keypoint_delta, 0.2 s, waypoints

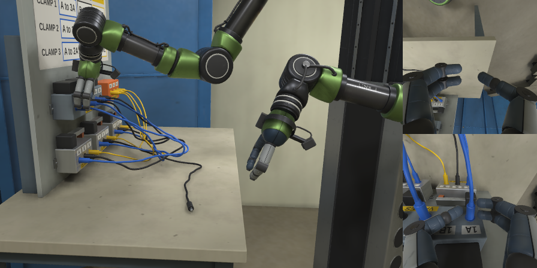R -330 184 997, -17 98 -7, 11 -5 -99, 22, tips 0 -20 130, 12 19 130, -12 19 130. L 112 273 716, -38 92 7, -18 0 -98, 26, tips 0 22 130, 12 -21 130, -12 -21 130. Base. Camera 405, 0 25 97, 100 -1 0

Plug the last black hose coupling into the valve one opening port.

R509490499499501504499501495t500500500i500500500m500500500 L500500499t500500500i500500500m500500500 B500500500
